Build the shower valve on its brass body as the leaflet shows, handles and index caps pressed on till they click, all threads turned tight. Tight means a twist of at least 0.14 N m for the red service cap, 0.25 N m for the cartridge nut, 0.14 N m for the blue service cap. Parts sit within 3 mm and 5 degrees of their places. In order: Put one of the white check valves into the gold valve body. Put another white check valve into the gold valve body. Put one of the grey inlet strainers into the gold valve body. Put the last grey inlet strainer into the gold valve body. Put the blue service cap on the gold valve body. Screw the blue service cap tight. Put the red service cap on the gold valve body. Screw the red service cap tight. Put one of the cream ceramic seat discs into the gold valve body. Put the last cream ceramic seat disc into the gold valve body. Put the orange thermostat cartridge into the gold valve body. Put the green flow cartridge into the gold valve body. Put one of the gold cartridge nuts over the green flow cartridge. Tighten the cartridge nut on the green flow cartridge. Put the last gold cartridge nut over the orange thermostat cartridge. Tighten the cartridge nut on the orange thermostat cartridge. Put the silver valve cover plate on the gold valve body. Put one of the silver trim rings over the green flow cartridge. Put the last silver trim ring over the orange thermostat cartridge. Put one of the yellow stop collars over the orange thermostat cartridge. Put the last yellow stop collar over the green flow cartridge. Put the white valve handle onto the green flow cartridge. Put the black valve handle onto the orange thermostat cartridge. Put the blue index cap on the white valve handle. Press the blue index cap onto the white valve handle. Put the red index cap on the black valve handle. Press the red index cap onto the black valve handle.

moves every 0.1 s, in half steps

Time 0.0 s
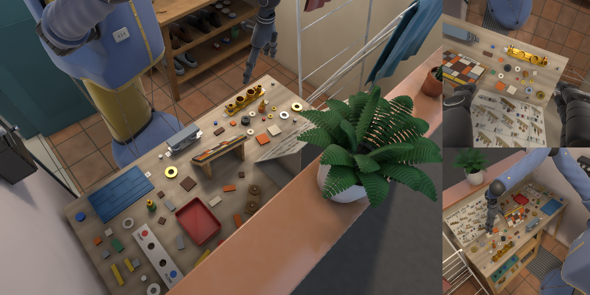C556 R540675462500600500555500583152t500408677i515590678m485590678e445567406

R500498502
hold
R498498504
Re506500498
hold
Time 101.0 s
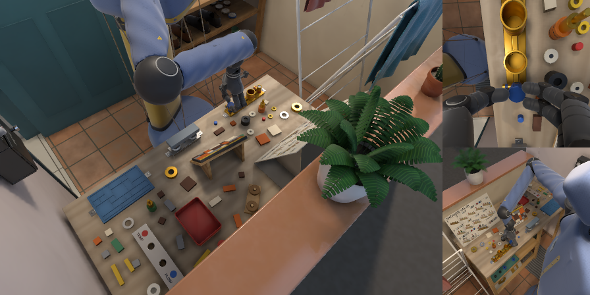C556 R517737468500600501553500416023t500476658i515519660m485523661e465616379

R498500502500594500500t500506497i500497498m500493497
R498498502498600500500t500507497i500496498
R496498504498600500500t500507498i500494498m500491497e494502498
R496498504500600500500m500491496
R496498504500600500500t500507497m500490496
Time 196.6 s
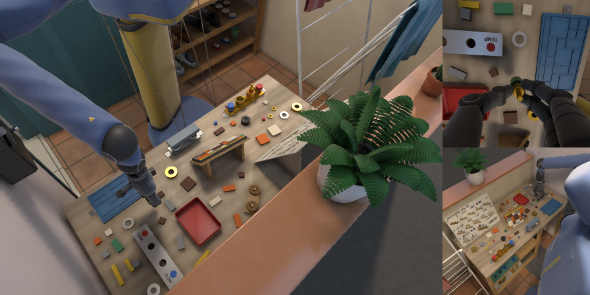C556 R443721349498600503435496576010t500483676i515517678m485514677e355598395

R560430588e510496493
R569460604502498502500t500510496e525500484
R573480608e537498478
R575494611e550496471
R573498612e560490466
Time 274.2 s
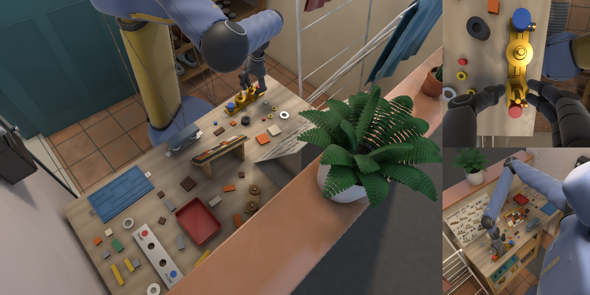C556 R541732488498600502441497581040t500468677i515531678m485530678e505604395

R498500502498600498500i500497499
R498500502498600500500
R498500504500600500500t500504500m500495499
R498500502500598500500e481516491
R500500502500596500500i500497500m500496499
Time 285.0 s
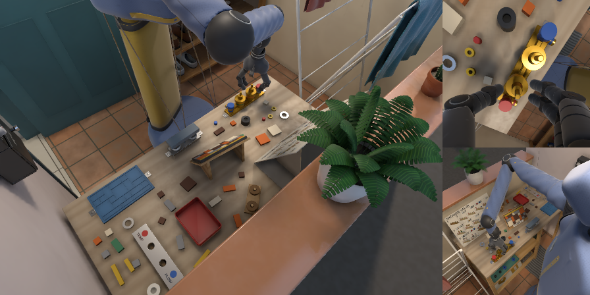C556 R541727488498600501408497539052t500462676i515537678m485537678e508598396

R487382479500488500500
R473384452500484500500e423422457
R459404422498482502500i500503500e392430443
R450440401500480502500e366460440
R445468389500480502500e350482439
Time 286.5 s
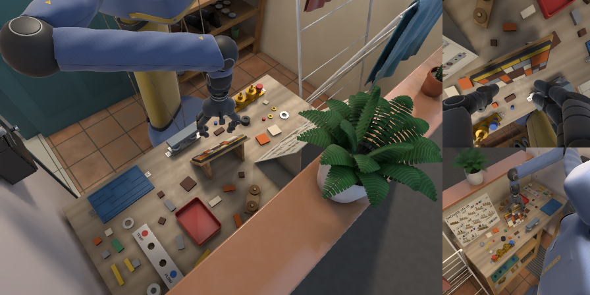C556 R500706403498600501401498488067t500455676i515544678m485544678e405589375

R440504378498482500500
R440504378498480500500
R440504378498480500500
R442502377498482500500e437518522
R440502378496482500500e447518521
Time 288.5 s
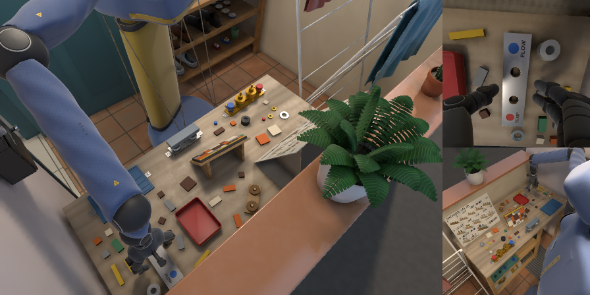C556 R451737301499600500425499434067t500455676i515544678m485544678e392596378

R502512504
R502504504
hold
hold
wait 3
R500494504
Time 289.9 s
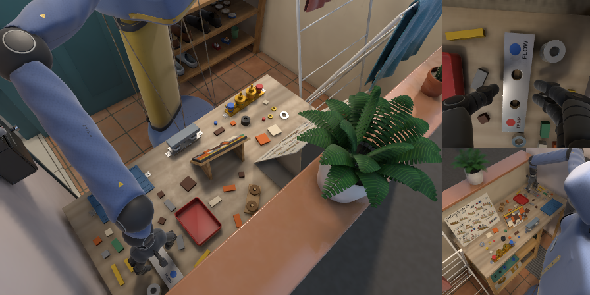C556 R452740301499600499424498435067t500455676i515544678m485544678e394597377

R500520502t500504500i500496500m500496500
R498514502t500511500i500488500m500488500
R498510504t500505500i500496500m500496500
R498506504i500498500m500498500
R498502504t500505499i500497499m500496499
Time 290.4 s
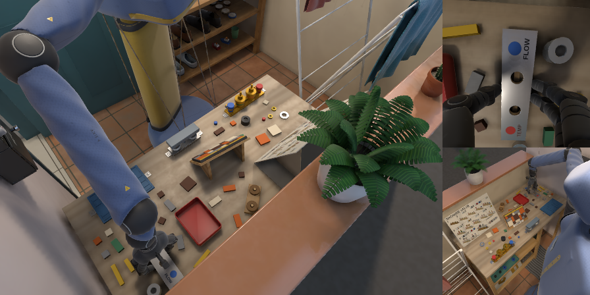C556 R452744301498600499424498435057t500460677i515539678m485539678e397597377

Rt500513497i500490498m500490498
Rt500520495i500484497m500484497
Rt500520495
Ri500484497m500484497
Rt500520495
hold
R500492502
R500474504
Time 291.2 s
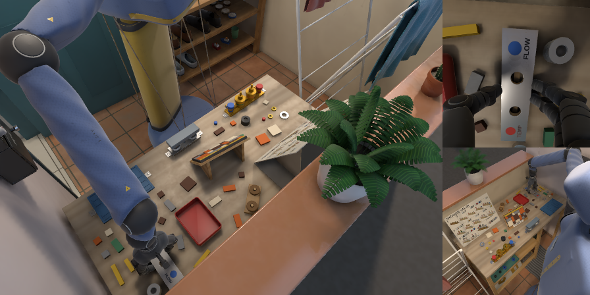C556 R453744301498600499424498435052t500462676i515537678m485537678e397598377

R500448506
R503410512500508500500
R510384525502516500500
R521382551502522500500
R531396574502526500500
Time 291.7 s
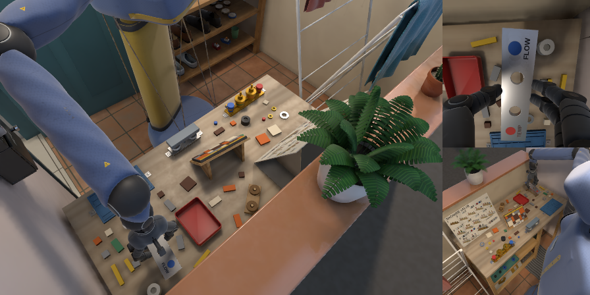C556 R456720308499600499417498445052t500462676i515537678m485537678e384595380

R542422597502528502500e469504512
R549448611502526502500e483510509
R556470621502526502500e490508505
R558480631502528502500e496502502
R557486633504528502500e506500498
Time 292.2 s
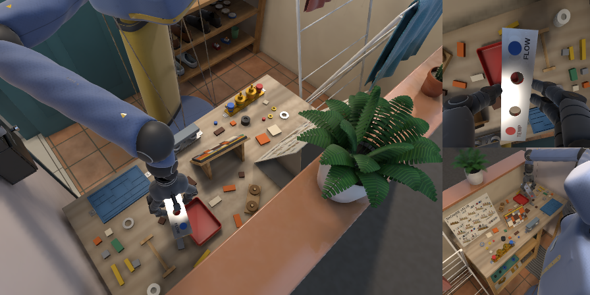C556 R469709337498600498406497467052t500462676i515537678m485537678e375596384

R554488627504528500500
R556488625504528500500
R554488627502528500500
R554488625502526500500
R554488625504526500500
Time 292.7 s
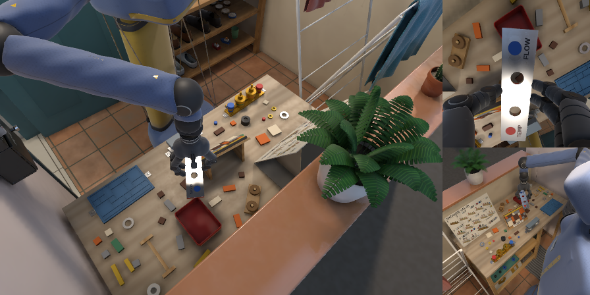C556 R483707370498600499400498491052t500462676i515537678m485537678e379595382

R556486627504528500500
R554488627502528500500
R554488627502528500500
R554488627502526502500e579484479
R554488627502526502500
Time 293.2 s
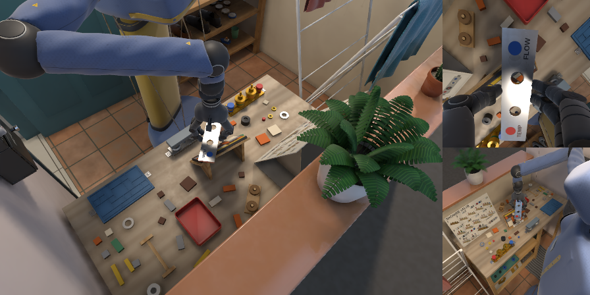C556 R498704402498600499401498516052t500462676i515537678m485537678e396592377

R556488627502528500500
R554488627502528500500
R554486625502526500500
R554488627502526500500
R556488627502528500500
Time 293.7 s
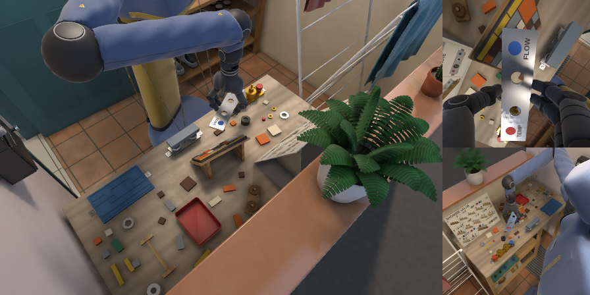C556 R512702435499600500409499541052t500462676i515537678m485537678e427591373

R554486623502528500500
R554488625502526500500
R554492625502526500500
R554502625502526500500
R552524617500528500500
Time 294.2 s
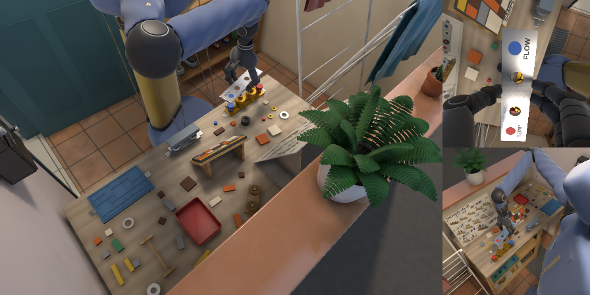C556 R527701467499600501422498562052t500462676i515537678m485537678e467593377

R545550605500528500500
R531574576502524500500e615464545
R515584545502520500500
R507576522500514498500
R499560510
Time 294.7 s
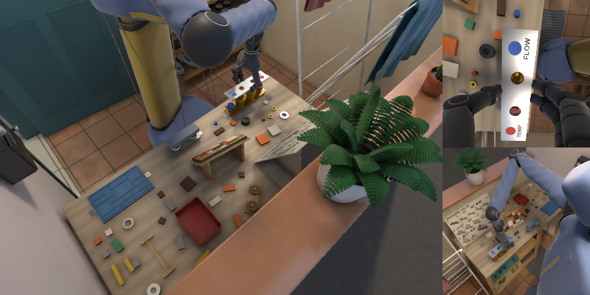C556 R533721482498600501434498575052t500462676i515537678m485537678e495595388

R498536500
R498522498502500498500
R498510502
hold
R500498502
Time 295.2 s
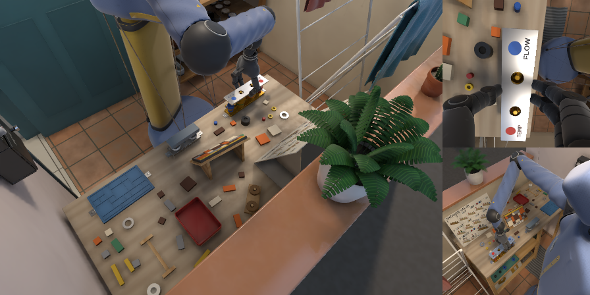C556 R533726481499600502434498575052t500462676i515537678m485537678e494600388

R500498502
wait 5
R498498502
hold
hold
hold
R498496502
R496496500
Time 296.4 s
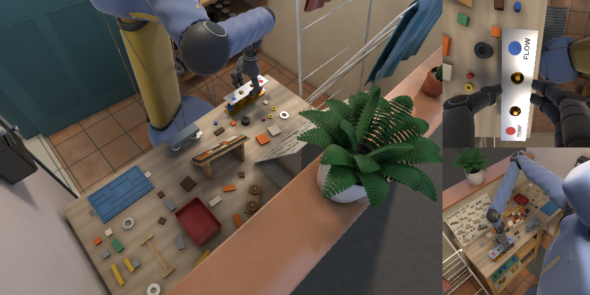C556 R532726481499600502434498575052t500462676i515537678m485537678e494600388

R496498500
R496500500
R498502502
R498504502
R498506504e498500498
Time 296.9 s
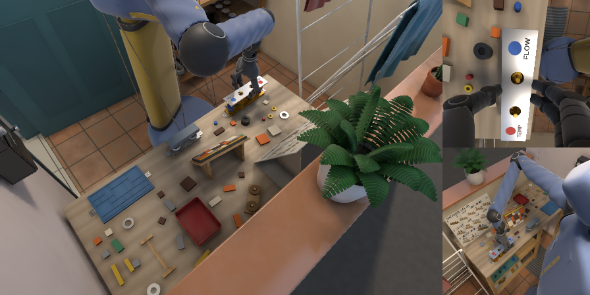C556 R532727481499600502434498575052t500462676i515537678m485537678e493600388

R498508502
R500508502
R500506502
R498508502
R498510504
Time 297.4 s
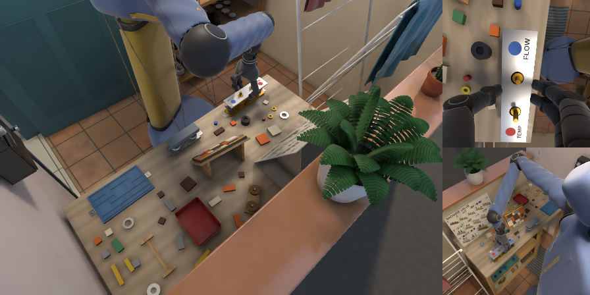C556 R532730481499600502434498575052t500462676i515537678m485537678e494601388

R498510504
R498508502
R498508502
R498508502
R498506502
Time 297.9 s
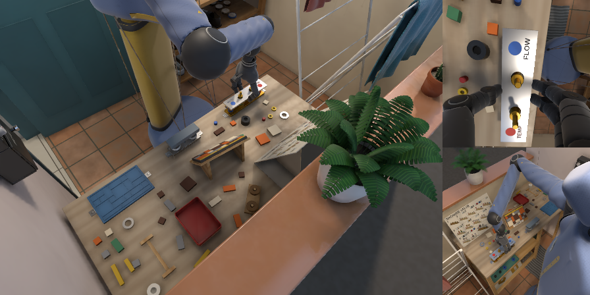C556 R532733481499600502434498575052t500462676i515537678m485537678e494604389

R498496502
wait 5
Rt500517496i500486497m500485497
Rt500508499i500494499m500493499
Rt500499500i500501500m500501500
R500496500t500498500i500502500m500502500
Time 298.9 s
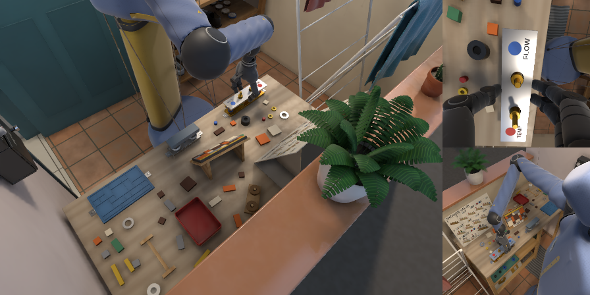C556 R532733481499600502434498575055t500461677i515538678m485538678e494604388

Rt500497500i500503500m500503500
R498494502t500497500i500504500m500504500
R498482504t500495500i500505500m500505500
R500468504m500504500
R500448504i500502500m500502500
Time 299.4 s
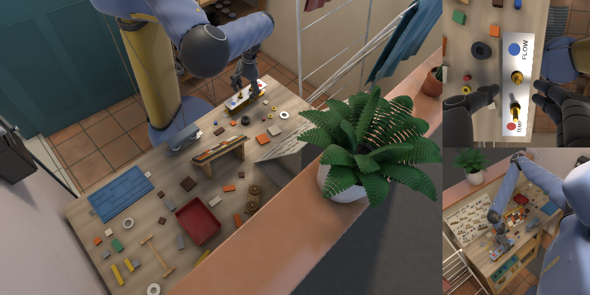C556 R532728481499600502434498575066t500455676i515544678m485544678e493602388

R498436502
R498442502
R500460504
R500478502e496484498
R500488502e496486496
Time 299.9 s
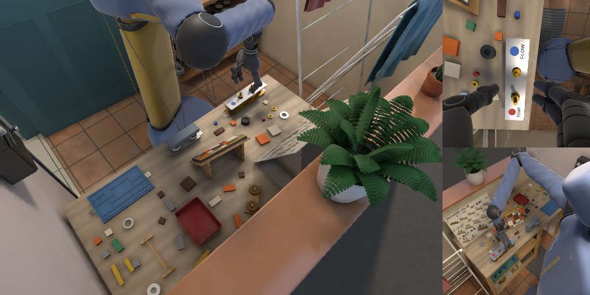C556 R532718481499600502434498575066t500455676i515544678m485544678e492594387

Re496494498
hold
hold
Rt500497501i500503501m500503501
Rt500486504i500514503m500514503
Rt500474504i500530503m500527503
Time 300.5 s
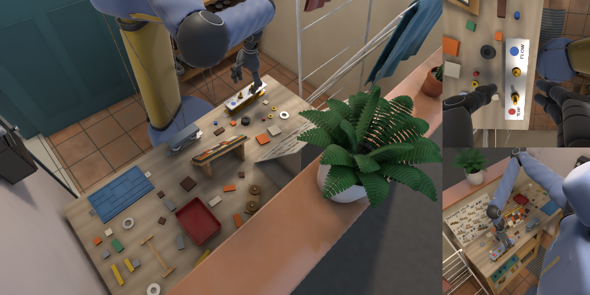C556 R532717481499600502434498575083t500446679i515552680m485552680e493593387

Rt500463501i500534501m500539500
Rt500469497i500532497m500529498
Rt500482497i500520496m500520496
Rt500489496
hold
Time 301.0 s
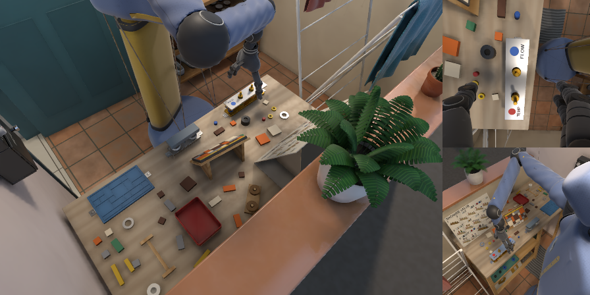C556 R532717481499600502434498575152t500409677i515590678m485589678e493593387

Rt500497499
R498486502t500509500i500492500m500491500
R498464502t500513500i500488500m500488500
R496430498500502500500t500512500i500488500m500488500
R489398491500506500500t500509500i500489500m500489500
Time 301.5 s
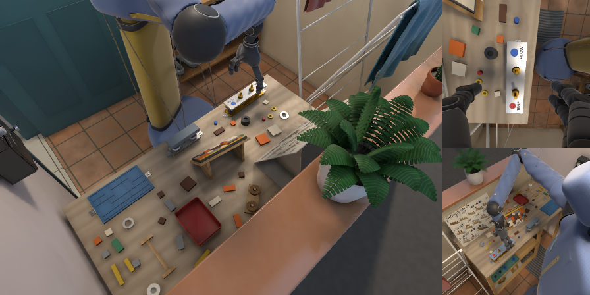C556 R532707480499600502435498576134t500421677i515577678m485577678e491589386

R474386472498508500500t500507500i500489500m500489500e432426472
R457396447498510500500t500506500i500489500m500489500
R441428428498512502500t500506500i500489500m500489500
R430464412500512502500t500507500i500489500m500489500
R428490408500512502500t500508500i500489500m500488500e335514462
